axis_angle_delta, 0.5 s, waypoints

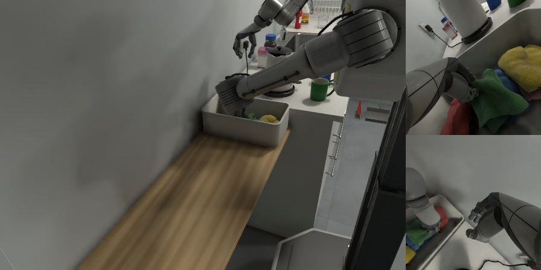R 530 -370 333, 0 1 -100, 98 17 0, 25, tips 15 30 134, 25 71 135, 7 71 135, -11 71 131. L 519 -259 69, 0 -9 -100, 0 100 -9, 4, tips 18 -44 133, 25 -64 135, 6 -64 135, -11 -60 131. Camera 139 1014 818, 35 -77 -54, -92 -38 -6

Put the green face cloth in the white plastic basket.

right position: 0.0 0.0 -0.1; gripper: 2.5; thumb: 0.0 0.0 0.0; index: 0.0 0.0 0.0; middle: 0.0 0.0 0.0; ring: 0.0 0.0 0.0
left position: 0.5 -2.2 0.2; rotation: -1.00 -0.05 -0.05 2.5; gripper: 0.0; thumb: 0.0 -0.6 -0.2; index: -0.1 0.5 -0.2; middle: 0.0 0.3 -0.1; ring: 0.0 0.0 0.0
